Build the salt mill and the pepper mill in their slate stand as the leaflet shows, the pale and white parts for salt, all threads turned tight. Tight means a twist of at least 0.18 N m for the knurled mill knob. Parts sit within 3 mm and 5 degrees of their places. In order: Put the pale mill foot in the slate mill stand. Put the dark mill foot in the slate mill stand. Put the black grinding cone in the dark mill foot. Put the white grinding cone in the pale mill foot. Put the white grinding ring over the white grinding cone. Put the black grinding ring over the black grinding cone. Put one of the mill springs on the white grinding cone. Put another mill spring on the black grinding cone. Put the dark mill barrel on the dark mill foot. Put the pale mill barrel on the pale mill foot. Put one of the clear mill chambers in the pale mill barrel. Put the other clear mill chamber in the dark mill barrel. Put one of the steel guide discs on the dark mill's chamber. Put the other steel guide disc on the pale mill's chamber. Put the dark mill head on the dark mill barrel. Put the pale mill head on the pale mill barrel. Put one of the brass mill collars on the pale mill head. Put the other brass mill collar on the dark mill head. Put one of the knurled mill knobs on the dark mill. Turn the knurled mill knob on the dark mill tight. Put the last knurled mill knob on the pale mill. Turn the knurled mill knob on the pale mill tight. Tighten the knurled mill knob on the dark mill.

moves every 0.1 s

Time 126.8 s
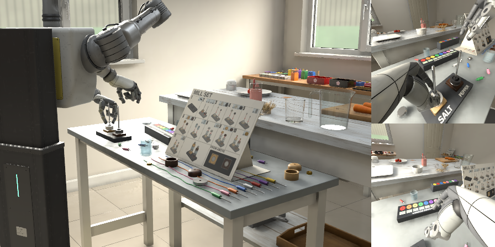C512 R437580755508588548599500483031t513518634i516584635m507547580r489543571e468483738 L407611787510587451402500480011t515468634i516431636m507453573r489455565e293551784

Lm500502504r500501505
Lt500501500m500501504r500501503
Lr500501502
hold
Lm499499501
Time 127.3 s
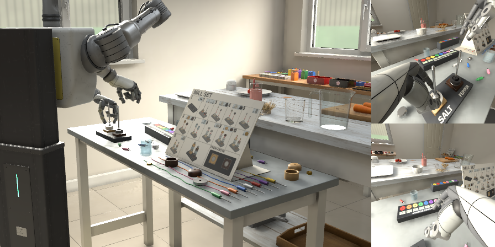C512 R437580755508588548599500483031t513518634i516584635m507547580r489543571e468483738 L407611787510587451402500480015t515472634i516427636m507454579r489457571e293551784

R503497496500501500500t500503500i500497500 L500494501m499499501
R508493492500502500500t501507500i500493500 L499483507
R515499486501503500500t501510500i500490500 L501472514500498500500
R522514482501504500500t500505499i501495500 L506464519500494500500e503479508
